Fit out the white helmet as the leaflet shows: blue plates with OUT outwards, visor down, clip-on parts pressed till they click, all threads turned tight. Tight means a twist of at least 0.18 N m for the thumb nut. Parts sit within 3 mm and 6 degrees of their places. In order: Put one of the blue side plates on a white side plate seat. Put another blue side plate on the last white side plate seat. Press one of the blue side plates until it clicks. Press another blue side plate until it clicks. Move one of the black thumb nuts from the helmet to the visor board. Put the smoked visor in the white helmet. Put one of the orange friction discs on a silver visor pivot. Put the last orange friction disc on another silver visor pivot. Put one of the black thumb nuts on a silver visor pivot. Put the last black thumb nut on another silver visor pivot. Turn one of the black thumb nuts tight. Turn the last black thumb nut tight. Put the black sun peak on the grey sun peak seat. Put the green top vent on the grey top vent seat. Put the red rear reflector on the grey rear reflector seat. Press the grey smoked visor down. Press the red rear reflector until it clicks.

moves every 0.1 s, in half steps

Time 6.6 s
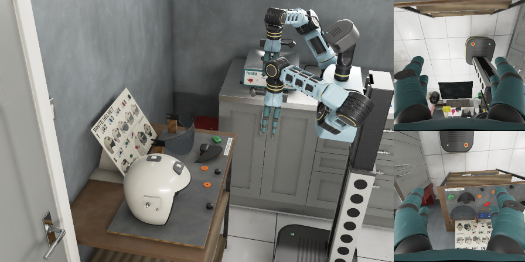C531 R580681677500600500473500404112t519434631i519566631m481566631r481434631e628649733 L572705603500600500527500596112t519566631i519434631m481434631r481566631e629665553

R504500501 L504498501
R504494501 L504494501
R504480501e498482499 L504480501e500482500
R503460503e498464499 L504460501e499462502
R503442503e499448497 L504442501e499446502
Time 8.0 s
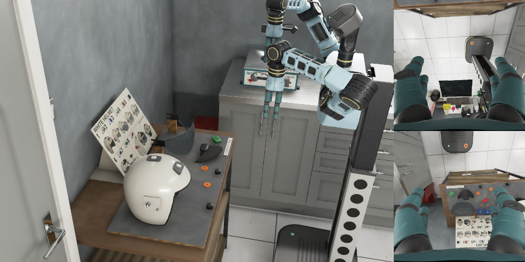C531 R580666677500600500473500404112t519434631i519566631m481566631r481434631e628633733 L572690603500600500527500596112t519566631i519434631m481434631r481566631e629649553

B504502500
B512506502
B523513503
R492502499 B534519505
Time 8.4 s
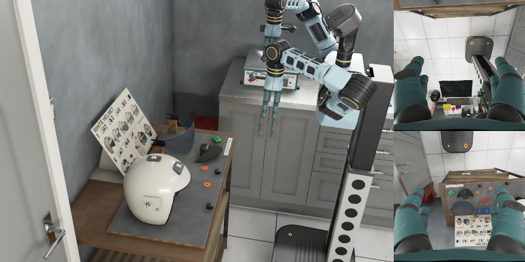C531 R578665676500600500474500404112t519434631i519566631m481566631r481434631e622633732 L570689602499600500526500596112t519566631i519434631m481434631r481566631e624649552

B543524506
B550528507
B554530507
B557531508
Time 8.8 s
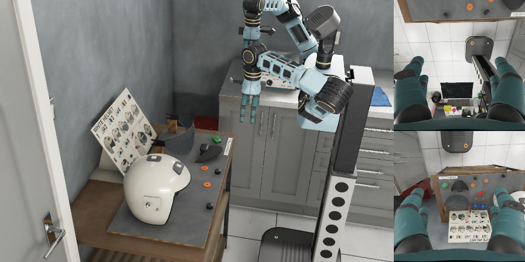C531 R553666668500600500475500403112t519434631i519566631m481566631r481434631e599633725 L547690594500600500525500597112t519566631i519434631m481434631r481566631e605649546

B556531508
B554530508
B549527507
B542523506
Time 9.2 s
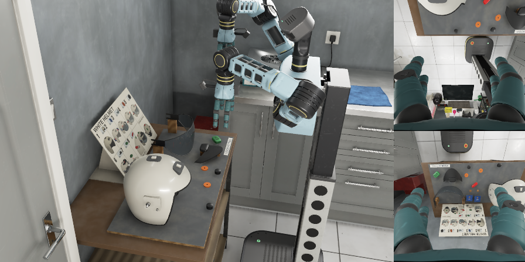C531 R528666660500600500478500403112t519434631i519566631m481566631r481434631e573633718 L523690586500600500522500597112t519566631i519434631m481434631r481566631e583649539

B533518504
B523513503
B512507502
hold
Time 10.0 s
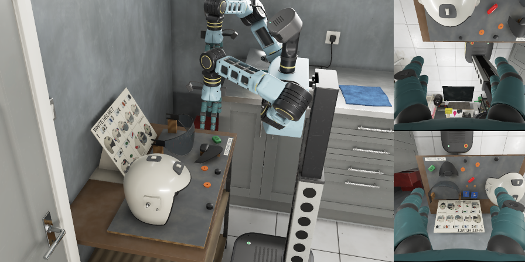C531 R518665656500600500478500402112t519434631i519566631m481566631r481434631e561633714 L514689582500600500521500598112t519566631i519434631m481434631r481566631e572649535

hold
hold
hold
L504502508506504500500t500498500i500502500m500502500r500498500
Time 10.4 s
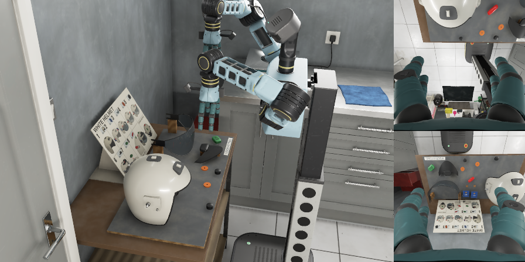C531 R517666655500600500479500402112t519434631i519566631m481566631r481434631e561633714 L513690581500600500521500598112t519566631i519434631m481434631r481566631e572649535

L496510511515510501500t500488500i500512500m500512500r500488500
L482522519529520502500t500488500i500512500m500512500r500488500
L471534526541528504500t500489500i500511500m500511500r500489500
L462544535550540508500t500490500i500511500m500511500r500489500
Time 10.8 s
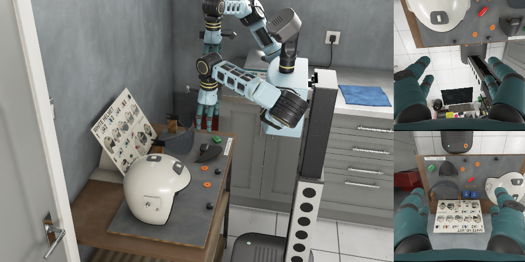C531 R517666656500600500478500402112t519434631i519566631m481566631r481434631e561633714 L511692584500599513530488595092t519554631i519446631m481446631r481554631e570655531

L454552543558548511500t500494500i500508501m500508501r500492501
L448558554560556516500t500477499i500534498m500534498r500466498e442618466
L444562560559560519500t500497500i500505500m500505500r500495500e440612478
R503500503 L441566568557562525500t500480497i500531493m500531493r500469493
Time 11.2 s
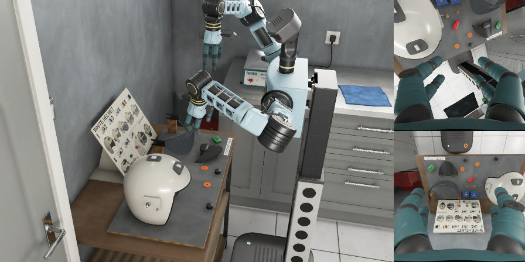C531 R517665655500600500479500402112t519434631i519566631m481566631r481434631e561633714 L504700590501592539552466578057t519538631i519465632m481465632r481535632e561673525

L437570573554562528500t500509500i500487499m500487499r500513499
L432576582550558531500
L429584589543554533500
L426590597535550532500
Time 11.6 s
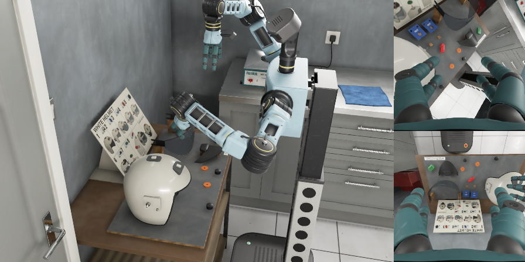C531 R517666655500600500478500402112t519434631i519566631m481566631r481434631e561633714 L493711602506577563579457544067t519543632i519460631m481460631r481540631e548694527

L428594604527546531500
L429594608515542529500
L432596611504538529500
L433598612494534528500
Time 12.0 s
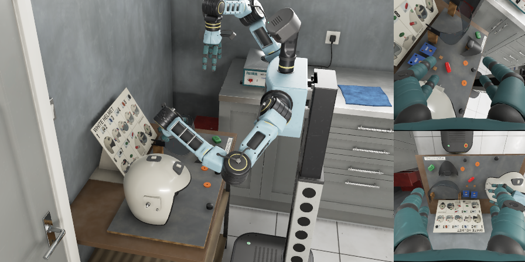C531 R517666655500600500479500402112t519434631i519566631m481566631r481434631e561633714 L480728620513569572594468513075t519546631i519454631m481454631r481546631e533714541

L434598610486532527500
L437600607480530527500
L438602605473530526500
L441606602469528527500
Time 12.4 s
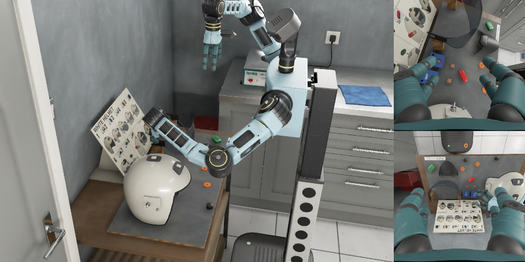C531 R517666655500600500479500402112t519434631i519566631m481566631r481434631e561633714 L469744637516576563598481497075t519546631i519454631m481454631r481546631e521720559

L445610599466526528500
L449612592464524529500
L455610582464522529500
L466600564467518526500
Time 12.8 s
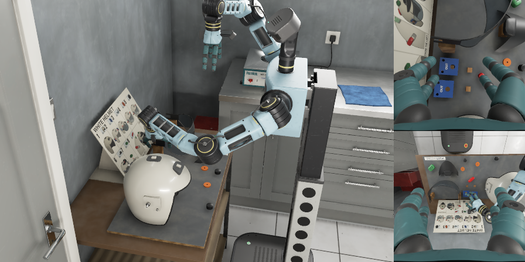C531 R517666656500600500478500402112t519434631i519566631m481566631r481434631e561633714 L460762652513588546599493485075t519546631i519454631m481454631r481546631e513720579

L475586546473514522500
L483566528482508515500
L491546512488504509500
L497526503
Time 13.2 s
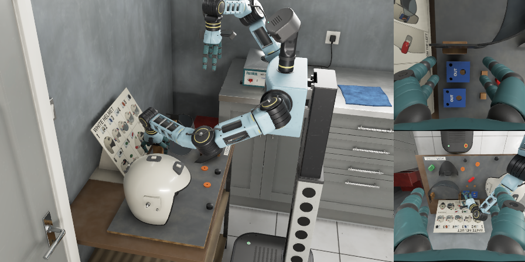C531 R517666656500600500479500402112t519434631i519566631m481566631r481434631e561633714 L457774658508594534598500478075t519546631i519454631m481454631r481546631e512719590

hold
hold
hold
hold
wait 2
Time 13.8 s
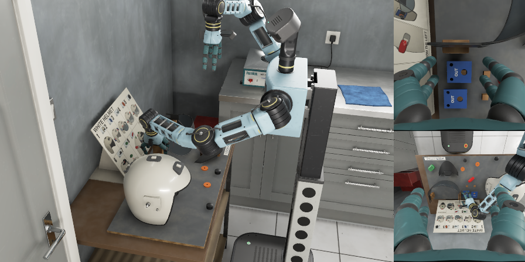C531 R517666656500600500478500402112t519434631i519566631m481566631r481434631e561633714 L456776658507594533598500478075t519546631i519454631m481454631r481546631e512719591

L504498499
L506496500
hold
hold
hold
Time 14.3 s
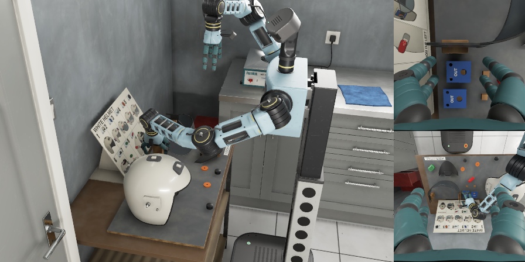C531 R517666656500600500478500402112t519434631i519566631m481566631r481434631e561633714 L457775658507594533598500478075t519546631i519454631m481454631r481546631e512719591

hold
L503506499
L503516499
L501532498
L501546498
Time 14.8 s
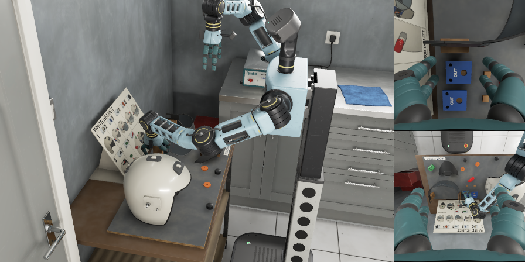C531 R517666656500600500479500402112t519434631i519566631m481566631r481434631e561633714 L456778658507594533598500478075t519546631i519454631m481454631r481546631e512720591

L501556498502500501500
L501558498
L501550498
L501538498
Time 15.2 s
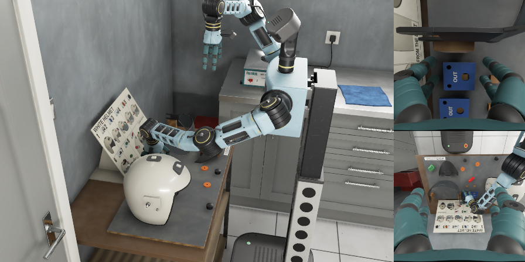C531 R517666656500600500479500402112t519434631i519566631m481566631r481434631e561633714 L456787657507594534598500478075t519546631i519454631m481454631r481546631e513722594

L503526499
L504516501500500500500
L504508501
hold
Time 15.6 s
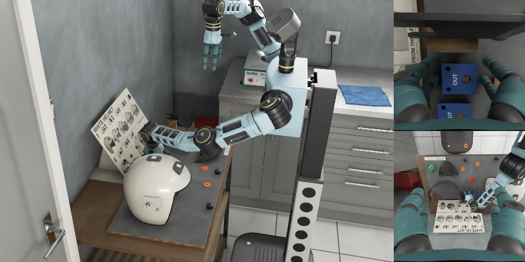C531 R517666656500600500479500402112t519434631i519566631m481566631r481434631e561633714 L456790657507594534598500478075t519546631i519454631m481454631r481546631e514723596

L503500499
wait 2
Lt500489500i500512500m500512500r500488500
hold
Lt500489500i500512500m500512500r500488500
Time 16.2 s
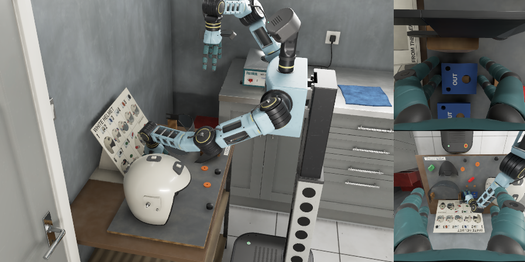C531 R517666656500600500479500402112t519434631i519566631m481566631r481434631e561633714 L456790657507594534598500478060t519538632i519462631m481460631r481540631e514723596

Lt500501500i500502500m500503500r500497500
Lt500497499i500509499m500513499r500487499
Lt500489498i500519496m500524496r500476496
Lt500484496i500525493m500531493r500469493
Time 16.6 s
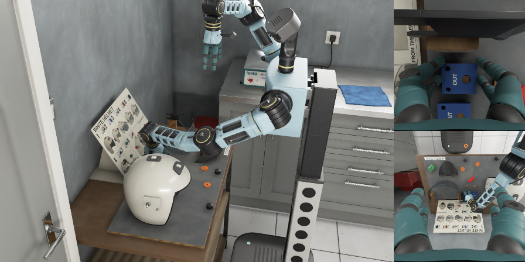C531 R517666656500600500478500402112t519434631i519566631m481566631r481434631e561633714 L456790657507594534598500478043t519532631i519472630m481461631r481538631e514723596

Lt500488497i500519495
Lt500507502i500487503m500507500r500493500
Lm500508500r500492500
Lt500509502m500509500r500491500
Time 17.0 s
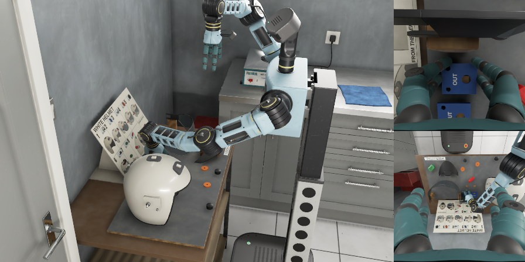C531 R517666656500600500479500402112t519434631i519566631m481566631r481434631e561633714 L456790657507594534598500478037t519529631i519476630m481461632r481539632e514723596

Lm500511499r500489499
Lm500512499r500488499
Lm500514499r500486499
Lm500515498r500485498
Lm500516498r500484498
Lm500517498r500483498
L503492499m500518497r500482497
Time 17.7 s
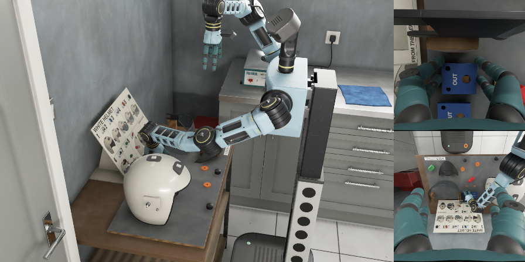C531 R517666656500600500479500402112t519434631i519566631m481566631r481434631e561633714 L456790657507594534598500478047t519532631i519468631m481461632r481539632e514723596

L504486499m500520497r500480497
L509476493m500521497r500479497
L516468487m500522496r500478496
L529462472m500523496r500477496
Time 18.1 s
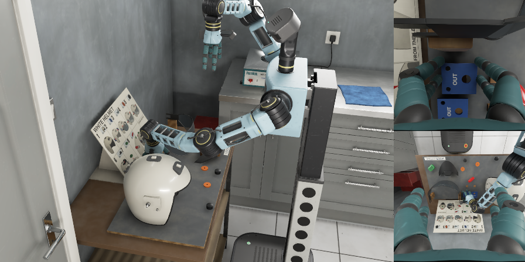C531 R517666656500600500479500402112t519434631i519566631m481566631r481434631e561633714 L457787656507594534598500478047t519532631i519468631m481462631r481538631e514723593

L542458460m500524495r500476495
L556456446m500525495r500475495e518516404
L566456435m500526495r500474495e525516396
L573456429m500527494r500473494
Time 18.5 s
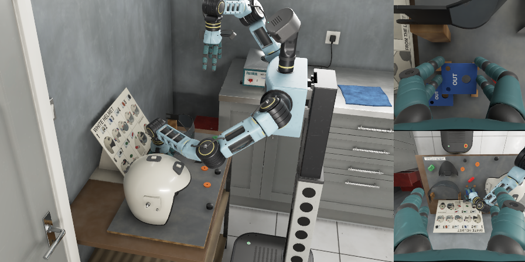C531 R517666656500600500479500402112t519434631i519566631m481566631r481434631e561633714 L465780648507594534598501479047t519532631i519468631m481462631r481538631e516725578

L575458428m500528494r500472494
L569462434m500529493r500471493
L562468442m500530493r500470493
L549474454m500531492r500469492
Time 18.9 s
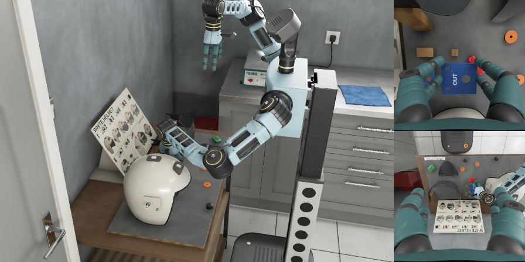C531 R517666655500600500479500402112t519434631i519566631m481566631r481434631e561633714 L476775638506594534598501479047t519532631i519468631m481462631r481538631e522725562

L536482466m500532492r500468492
L522490480m500533491r500467491
L512494491m500534491r500466491
Lm500535490r500465490
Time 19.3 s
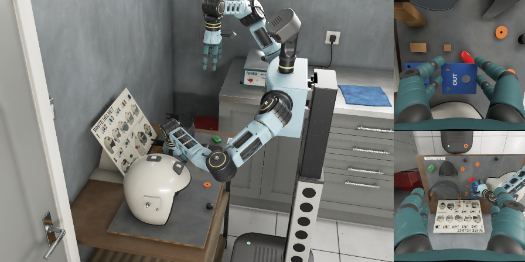C531 R517666655500600500478500402112t519434631i519566631m481566631r481434631e561633714 L479773634507594534598500478047t519532631i519468631m481462631r481538631e524724557

Lm500536490r500464490
Lm500537489r500463489
Lm500538489r500462489
Lm500539488r500461488
L503498503m500540488 B500501500
L502498505m500541487r500460487 B500502500
L504498508m500541486r500459486 B500503500
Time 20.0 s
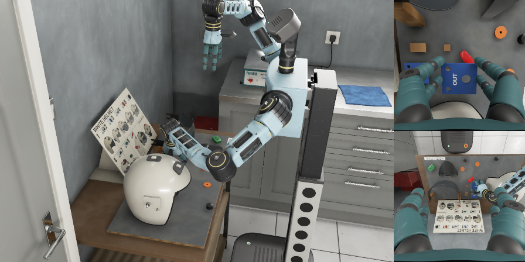C531 R517666655500600500479500402112t519434631i519566631m481566631r481434631e561633714 L479773634507594534598500478047t519532631i519468631m481462631r481538631e524724557

L503500510m500542486r500458486 B500504500
L506500513m500543486 B500505500
L505498515r500457486 B500506500
L506498517m500544485r500456485 B500507500
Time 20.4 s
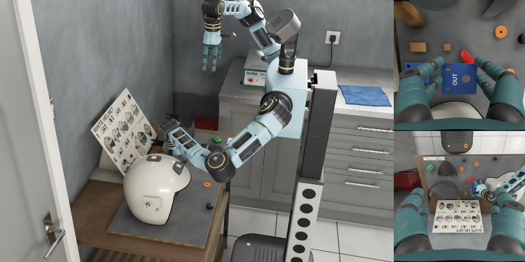C531 R516666653500600500479500402112t519434631i519566631m481566631r481434631e560633712 L479773634507594534598500478047t519532631i519468631m481462631r481538631e523724556

L507498522 B500508500
L509500522 B500508500
L508498524 B500509500
L509498527 B500510500
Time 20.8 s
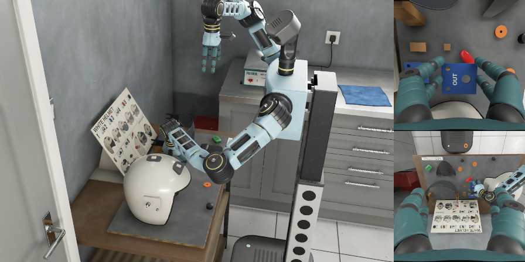C531 R516666650500600500479500402112t519434631i519566631m481566631r481434631e560633709 L479773634507594534598500478047t519532631i519468631m481462631r481538631e522724554

L508498531 B500512500
L508500531 B500512501
L510500531 B500513501
L511498534 B500513500
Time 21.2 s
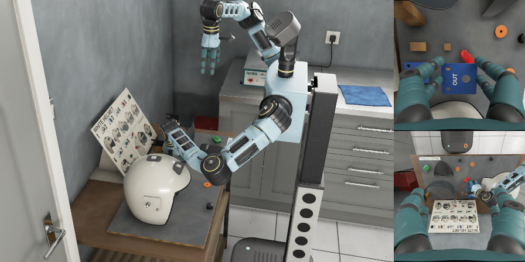C531 R515666645500600500479500402112t519434631i519566631m481566631r481434631e559633704 L479773634507594534598500478047t519532631i519468631m481462631r481538631e519725553

L510498536 B500514500
L512498538 B500515500
L511498540 B500516500
L511498540 B500516500
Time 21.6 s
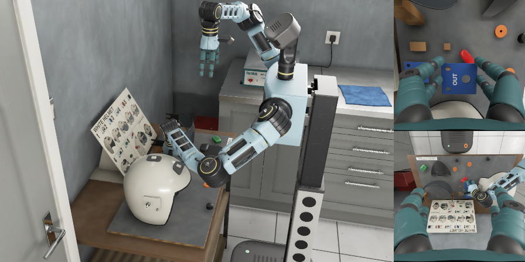C531 R513666639500600500479500402112t519434631i519566631m481566631r481434631e557633698 L479773634507594534598500478047t519532631i519468631m481462631r481538631e517726551

L512498543 B500516501
L513498545 B500517501
L513498545 B500517500
L511498545 B500517500
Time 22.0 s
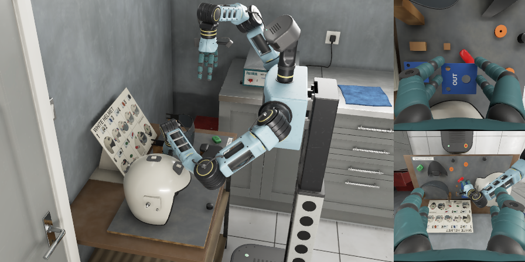C531 R512666632500600500479500402112t519434631i519566631m481566631r481434631e556633691 L479773633507594534598500479047t519532631i519468631m481462631r481538631e514727549

L513498545 B500518500
L513500547 B500518500
L513500547 B500518500
L513498547 B500518501
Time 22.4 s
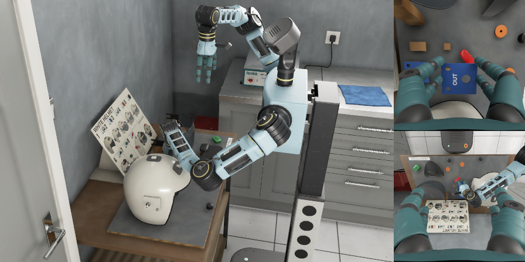C531 R510666625500600500479500402112t519434631i519566631m481566631r481434631e554633684 L479773634507594534598500479047t519532631i519468631m481462631r481538631e511727548

L513498547 B500519500
L514498548 B500519500
L515498546e499506544 B500518500
L513498545 B500518501
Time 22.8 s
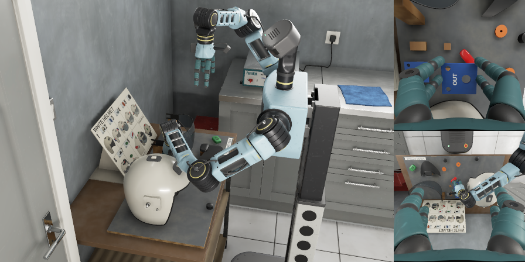C531 R509666618500600500479500402112t519434631i519566631m481566631r481434631e553633676 L479773633507594534598500479047t519532631i519468631m481462631r481538631e508727546

L513498547 B500518500
L513498547 B500518500
L513498545 B500517500
L511498545 B500517501
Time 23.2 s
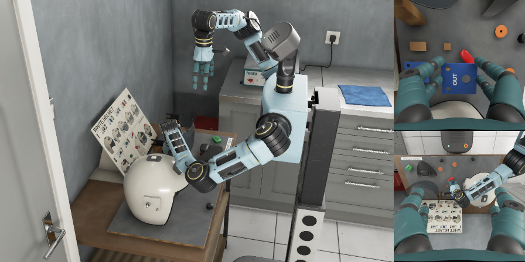C531 R507666610500600500479500402112t519434631i519566631m481566631r481434631e551633669 L479773634507594534598500479047t519532631i519468631m481462631r481538631e507728546

L512498543 B500517500
L512498543 B500516500
L513500541 B499516500
L511500540 B499515501
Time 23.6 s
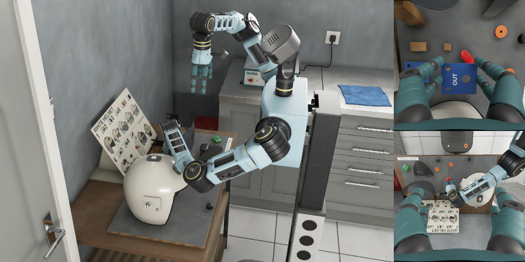C531 R506666604500600500479500402112t519434631i519566631m481566631r481434631e550633663 L479773634507594534598500479047t519532631i519468631m481462631r481538631e505727545

L512498538 B500515500
L510498536 B500514500
L508498535 B500513500
L509498533 B500512501
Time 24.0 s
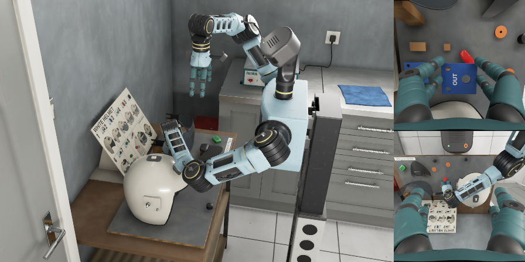C531 R505666599500600500479500402112t519434631i519566631m481566631r481434631e548633657 L479773634507594534598500479047t519532631i519468631m481462631r481538631e505726545

L510498531 B500512500
L511498529 B500511500
L510498525 B500510500
L508498524 B500509500
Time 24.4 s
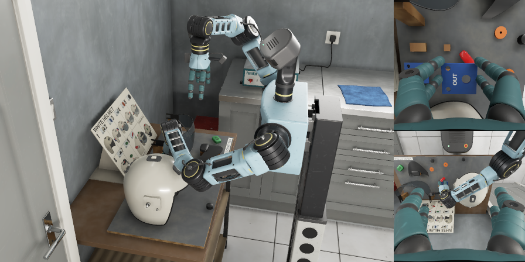C531 R504666593500600500479500402112t519434631i519566631m481566631r481434631e547633652 L479773634507594534598500479047t519532631i519468631m481462631r481538631e504725545

L507500522 B500509500
L505498521 B500508500
L506498517 B500507500
L505498515 B500505500
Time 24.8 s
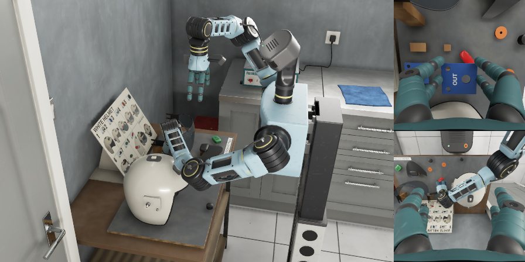C531 R503666591500600500479500402112t519434631i519566631m481566631r481434631e547633649 L479773634507594534598500479047t519532631i519468631m481462631r481538631e504724545

L506498513 B500504500
L505500510 B500503500
L504500508 B500503500
hold
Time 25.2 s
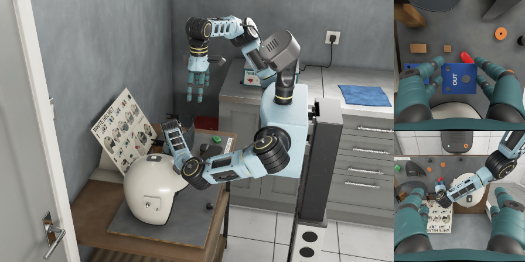C531 R503666589500600500479500402112t519434631i519566631m481566631r481434631e546633648 L479773635507594534598500479047t519532631i519468631m481462631r481538631e504724545

L504498501
hold
hold
hold
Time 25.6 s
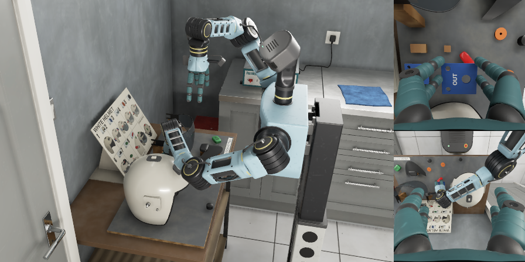C531 R503666589500600500479500402112t519434631i519566631m481566631r481434631e546633647 L479773635507594534598500479047t519532631i519468631m481462631r481538631e504724545

hold
Rt500501500i500499500m500499500r500501500 L501496498
Rt500512500i500488500m500488500r500512500 L503484497501496496500
L504468495503490491500
Rt500511499i500489499m500489499r500511499 L508438490506480479500
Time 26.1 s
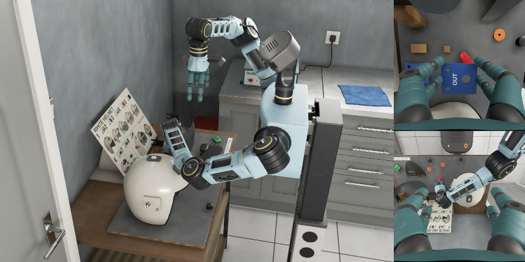C531 R503666589500600500479500402102t519441632i519560632m481560632r481440632e546633647 L479772635508594534598499480047t519532631i519468631m481462631r481538631e504723545

Rt500510499i500490499m500490499r500510499 L507412486507472469500
Rt500506501i500492501m500492501r500508501 L507382475509462458500
Rt500524499i500465497m500465497r500535497 L504362465510456450500
Rt500508500i500489500m500489500r500511500 L501352451508450443500e483486464
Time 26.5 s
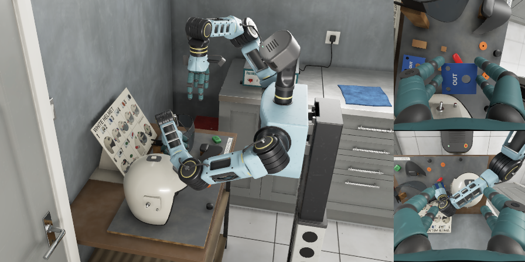C531 R503666589500600500479500402068t519457632i519542632m481542632r481458632e546633648 L481755632519589542598480498047t519532631i519468631m481462631r481538631e501721541

Rt500520497i500469494m500469494r500531494 L495354438506446438500
Rt500489500i500515500m500515500r500485500 L490362424503444435500
L484374411499442434500
L479388401496442430500
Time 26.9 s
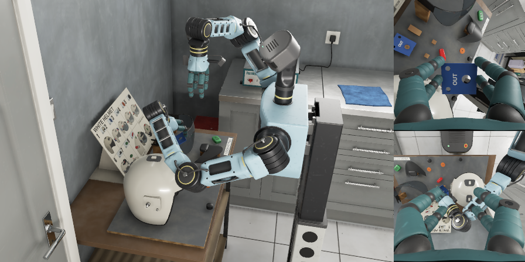C531 R503666589500600500479500402052t519463631i519531631m481531631r481469631e546633648 L480735623531580551585453522047t519532631i519468631m481462631r481538631e499720533

L476402391492442429500
L474420386490442428500e495494421
R502502501 L473434382488444428500e499496415
R496512505499504497500 L471450376487444425500
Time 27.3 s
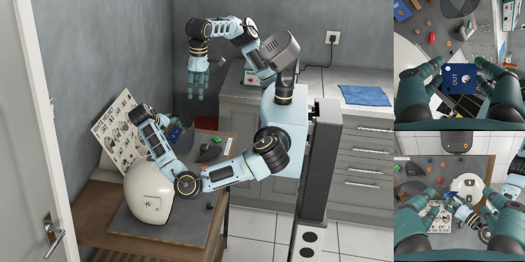C531 R503666589500600500479500402076t519454631i519546631m481546631r481454631e546633648 L476718604542566562545425549047t519532631i519468631m481462631r481538631e498719521

R487526512496512492500 L469464374487446425500
R470550523495522485500 L466484372485446424500
R453572536493530478500 L466500372485448424500
R435598549490540475500e450548531 L464518372483448424500
